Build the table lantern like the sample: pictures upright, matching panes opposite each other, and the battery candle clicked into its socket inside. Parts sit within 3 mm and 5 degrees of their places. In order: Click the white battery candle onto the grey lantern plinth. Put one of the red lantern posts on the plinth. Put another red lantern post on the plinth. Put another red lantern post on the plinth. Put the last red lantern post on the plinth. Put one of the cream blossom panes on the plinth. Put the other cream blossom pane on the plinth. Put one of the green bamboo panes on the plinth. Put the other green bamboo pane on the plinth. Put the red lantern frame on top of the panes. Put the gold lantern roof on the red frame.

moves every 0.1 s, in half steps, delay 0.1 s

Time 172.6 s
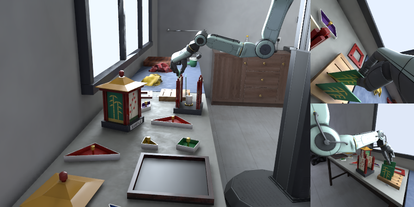C518 R534581677503590543400499507000t518544649i530560650m508565649r487549573e645542633

R508426469500468500500
R508426457498464500500i500502500m500496499r500501497
R509428449498464502500
R509432443498462502500i501501499r500501497
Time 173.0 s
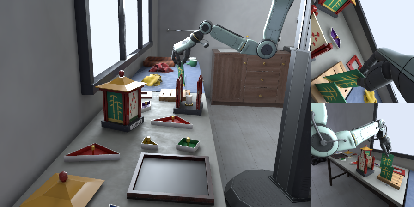C518 R535567670492590543401498485000t518544649i530560650m508565649r487550570e647543633

R510436441498462500500
R510436439498464500500
R508436439496464499500i500501500m499497498r500501499
R508436440496462499500
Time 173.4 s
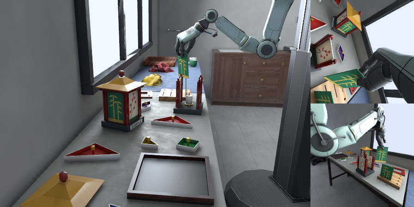C518 R537552656479590538410497457000t518544649i531560650m509564650r487551568e647543632

R508434440498462502500
R510436439498464502500
R510440437498462500500
R509448431498462500500
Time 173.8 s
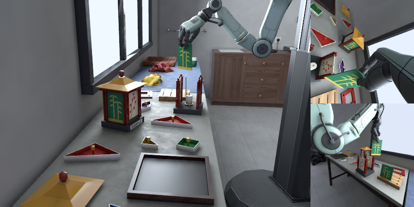C518 R539537640467590528428496431000t518544649i530560650m508564649r487551567e639541634

R508460424496464499500
R509476418496462499500
R511496417498462500500t503509497i500502499m500496498
R511518417498462500500
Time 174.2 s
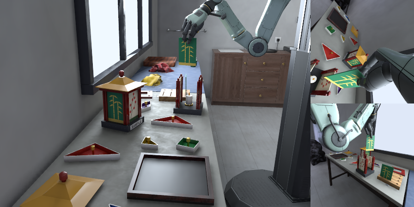C518 R541531622460590517451495413000t519545649i531562651m508564649r487551567e635540632

R510536427496464499500t503509497i500499498
R507546446496468501500t502508498i499496498
R504548468496476501500
R502540486498486500500
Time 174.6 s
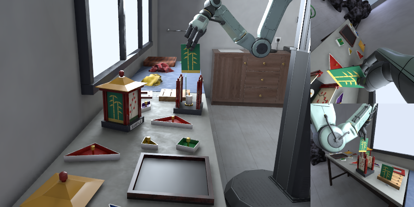C518 R543539610457590507471493404000t520546648i531565650m508564649r487551567e638541631

R500526498498492500500
R500512500
hold
hold
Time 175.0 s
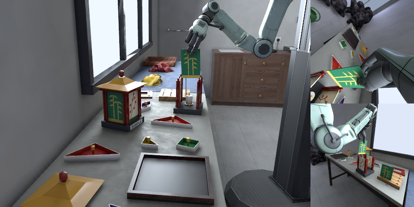C518 R543544609457590504476492403000t520546648i531565650m508564649r487551567e640542630

R500498500502496502500
R500500500503494504500
R500500500505494505500
R500500500505492505500
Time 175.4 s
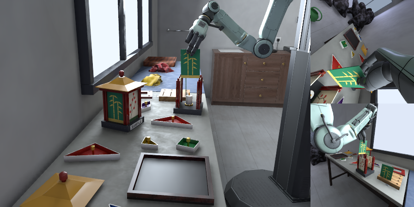C518 R543544609454589504480494402000t520546648i531565650m508564649r487551567e640542630

R500500500503492504500
R500500500503494504500
R500500500504496502500
hold
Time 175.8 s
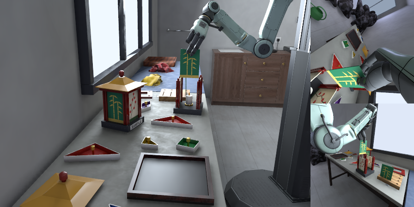C518 R543544609451587504484496401000t520546648i531565650m508564649r487551567e641542630

hold
hold
R500502502t501507498i499495499
R500506502
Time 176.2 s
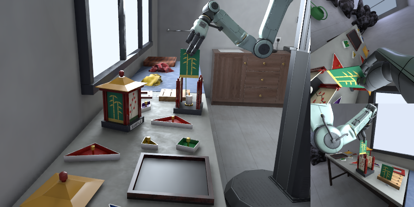C518 R542544609451587505485497401000t520546648i531565650m508564649r487551567e640542630

R500512500
R500516500
R500516500
R500516500
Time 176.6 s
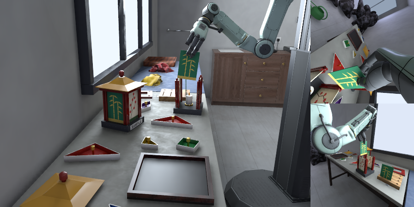C518 R542547609451587505485497401000t520546648i531564651m508564649r487551567e642542630

R500514500
hold
hold
R498504500
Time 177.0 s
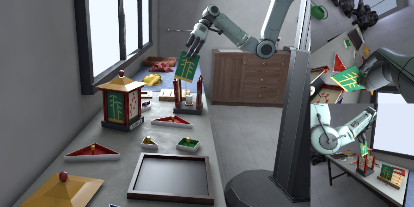C518 R543549609451587505485497401000t520546648i531564651m508564648r487551567e643542630

hold
hold
R500490500
R500480502
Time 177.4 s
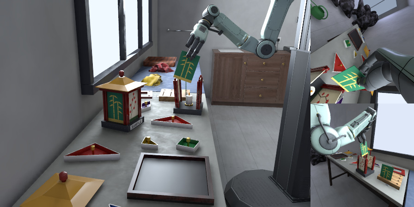C518 R543549609451587505485497401000t520546648i531564651m508564649r487551567e643542630

R498474502
R498472500
R500474498
R500476498
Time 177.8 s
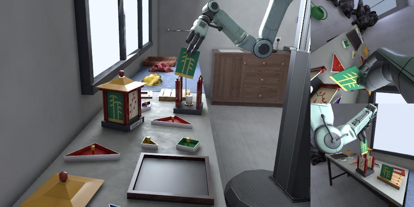C518 R542542609451587505485497401000t520546648i531564651m508564649r487551567e639541631

R500486500
Rt500507498i499496499
hold
hold
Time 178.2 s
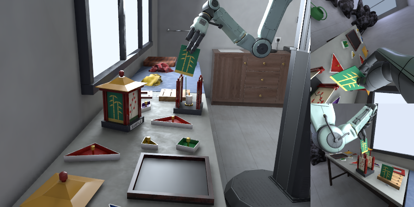C518 R542541609451587505485497401000t520546649i531564651m508564649r487551567e638541631

hold
hold
R500500500499500496500
R498500500497500490500
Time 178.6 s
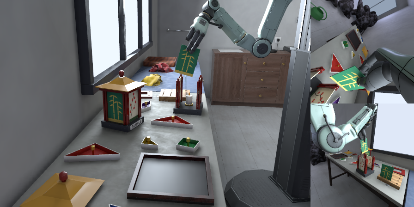C518 R542541609452588504485497401000t520546649i531564651m508564649r487551567e638541631

R496502499496502487500
R496502501496502487500
R498502502498502488500
R498500500497502490500
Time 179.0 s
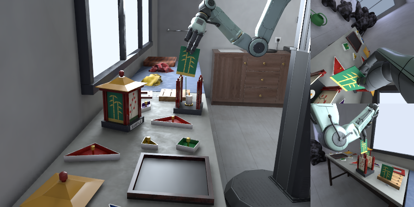C518 R542541609460592502483495401000t520546649i531564651m508564649r487551567e634540631

R498502498495500489500
R498502500496500487500
R496502501498502488500
R496502499497502490500
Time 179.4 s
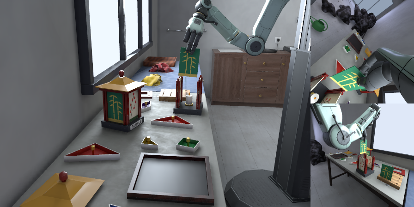C518 R542542609469595500482494402000t520546649i531564651m508564649r487551567e630539632

hold
hold
R502498500
hold
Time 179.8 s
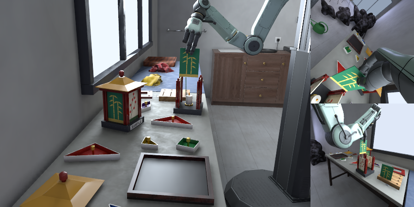C518 R542542609472596499481494402000t520546649i531564651m508564649r487551567e628538632

hold
R500502500500500498500
R500506500
R500506502
